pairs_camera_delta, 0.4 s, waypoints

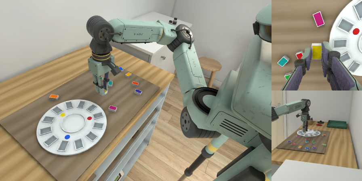R -137 -10 657, -11 73 67, -61 48 -62, 19. Base. Camera 543, 12 -73 -67

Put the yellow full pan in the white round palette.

position x=-133 y=+37 z=-47 rotation rx=+0.5 ry=-3.1 rz=-1.5 grip=-6
